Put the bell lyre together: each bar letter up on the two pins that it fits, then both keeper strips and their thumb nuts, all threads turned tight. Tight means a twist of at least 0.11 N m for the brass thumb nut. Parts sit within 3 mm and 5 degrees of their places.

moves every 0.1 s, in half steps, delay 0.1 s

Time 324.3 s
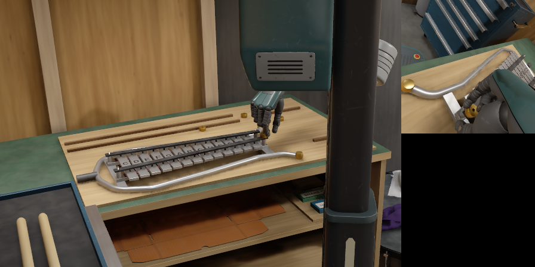C521 R540656647498600498437497423012t515527624i516564625m506544574r490540566l479539559e598596604

R472498518
R481500528i499500500
R495500532
R509498527i500497499
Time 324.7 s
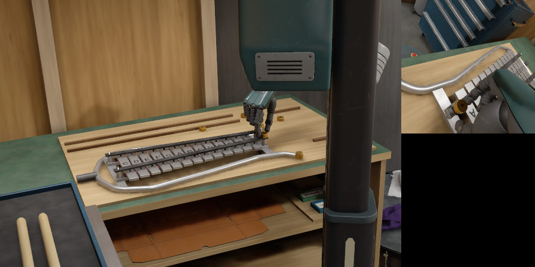C521 R536656651498600498437497423015t515527624i515570626m506544574r490540566l479539559e595597607

R522498518i500496499
R530498504i500495499
R532500489
R534500471i501495499
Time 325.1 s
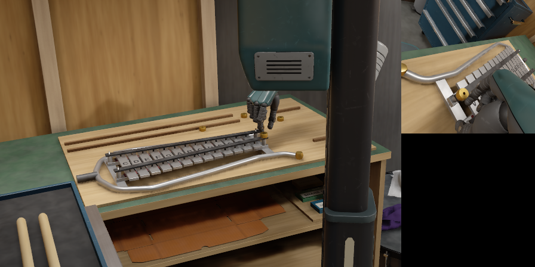C521 R541656655498600498436497423012t515527624i515564625m506544574r490540566l479539559e596596609

R526500457i500499500
R507500458i500501501
R483500466i500502501
R466500479
